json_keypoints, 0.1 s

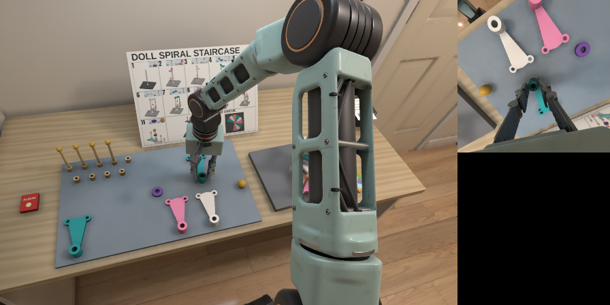R 514 -84 44, 0 0 -100, 45 89 0, 28. Base. Camera 62 152 770, 52 -37 -77, -47 -88 10
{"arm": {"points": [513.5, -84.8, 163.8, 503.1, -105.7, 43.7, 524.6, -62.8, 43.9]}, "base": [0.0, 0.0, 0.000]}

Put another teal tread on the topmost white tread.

{"arm": {"points": [513.4, -84.7, 163.8, 504.9, -102.1, 43.7, 522.7, -66.4, 43.9]}, "base": [-0.1, 0.0, 0.000]}
